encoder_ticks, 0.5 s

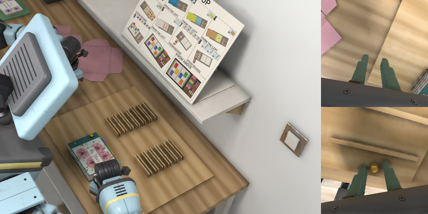R joints 116 60 -93 138 -98 87 51, 362 -231 23, 1 0 -100, 45 -89 0, 32. L joints 123 55 -84 112 94 -97 -115, 479 265 110, 0 1 -100, 13 -99 -1, 26. Torso joints 340. Base. Camera -64 -922 1380, 45 53 -72, 82 -57 10
3373,2727,988,3614,933,3034,2632,32,3452,2670,1093,3327,3112,946,742,26,340,0,0,2048

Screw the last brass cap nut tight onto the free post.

3373,2728,988,3614,934,3035,2632,0,3452,2670,1093,3327,3112,946,742,26,340,0,0,2048
